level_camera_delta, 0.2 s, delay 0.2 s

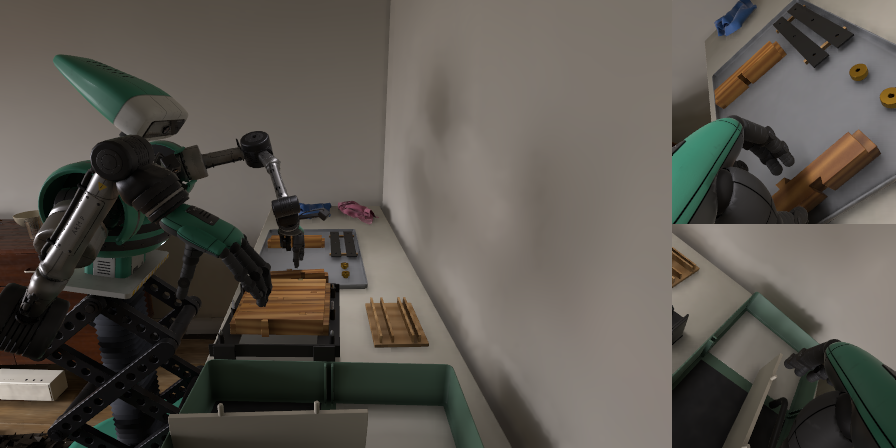R -162 270 528, -1 100 0, 100 1 3, 96, tips 15 -12 123, 21 106 124, 4 106 125, -13 107 122, -28 104 102. L -115 477 1144, 1 100 -1, -1 -1 -100, 39, tips 15 -19 124, 23 -74 125, 6 -73 125, -10 -41 66, -22 -39 59. Base. Camera 566, 0 30 95, 100 0 0

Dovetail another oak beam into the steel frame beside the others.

R500500500t500500500i500500500r500500500 L500512513500485500499t500500500i500500500m500500500r500500500l501500499 B500500500
